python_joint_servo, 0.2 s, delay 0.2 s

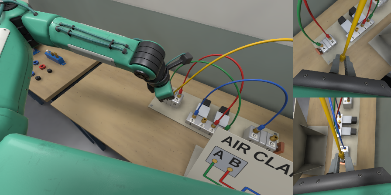R joints 94 85 -80 109 119 -91 -56, 463 -423 303, 0 44 -90, 99 -10 -4, 15. L joints 98 32 -96 130 72 -67 33, 452 3 223, 30 -34 -89, -92 -36 -16, 15. Torso joints 719. Base. Camera 127 15 621, 58 14 -80, 23 -97 0
right.servo_j([1.635, 1.484, -1.389, 1.909, 2.069, -1.589, -0.978])
right.gripper.move(0.015)
left.servo_j([1.703, 0.556, -1.667, 2.272, 1.260, -1.178, 0.570])
left.gripper.move(0.015)
torso.move(0.719)
base.move(0.000, 0.000, 0.000)

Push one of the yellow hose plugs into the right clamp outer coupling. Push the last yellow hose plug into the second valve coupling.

right.servo_j([1.478, 1.622, -1.496, 1.851, 2.206, -1.376, -1.318])
right.gripper.move(0.000)
left.servo_j([1.574, 0.354, -1.702, 2.160, 1.008, -1.130, 0.780])
left.gripper.move(0.000)
torso.move(0.717)
